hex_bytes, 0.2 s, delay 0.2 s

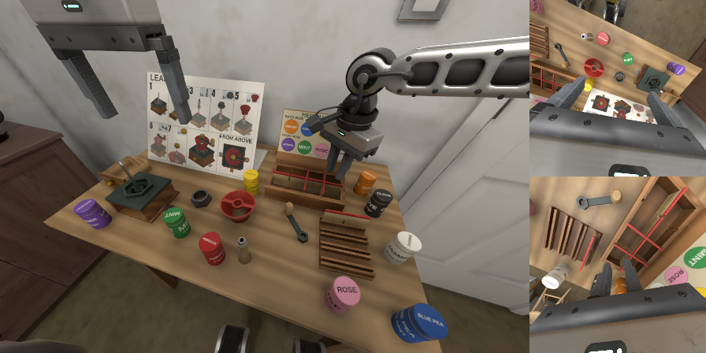R 171 280 322, 0 100 1, -48 0 88, 22. L -171 103 246, 0 100 0, -99 0 15, 110. Base. Head 9 43. Camera 415, 0 68 73, 100 0 0

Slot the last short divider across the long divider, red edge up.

77E6958707ED7FFB41CC1800800800800800800000800800800800800
